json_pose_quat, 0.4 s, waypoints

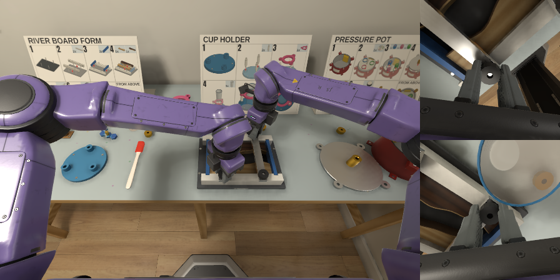R 538 -160 68, 0 0 -100, 73 -68 0, 27. L 378 -39 68, 0 -1 -100, -84 -55 0, 27. Base. Head 0 52. Camera 126 0 546, 62 0 -78, 0 -100 0
{"right": {"position": [0.538, -0.160, 0.068], "rotation": [0.001, -0.916, -0.401, 0.001], "gripper": 0.027}, "left": {"position": [0.378, -0.039, 0.068], "rotation": [0.003, 0.880, -0.475, 0.001], "gripper": 0.027}, "base": [0.000, 0.000, 0.000], "head": [-0.001, 0.900]}

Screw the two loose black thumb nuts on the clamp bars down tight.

{"right": {"rotation": [0.001, -0.995, 0.101, 0.001], "gripper": 0.000}, "left": {"position": [0.379, -0.039, 0.069], "rotation": [0.000, 0.533, -0.846, 0.003], "gripper": 0.000}}
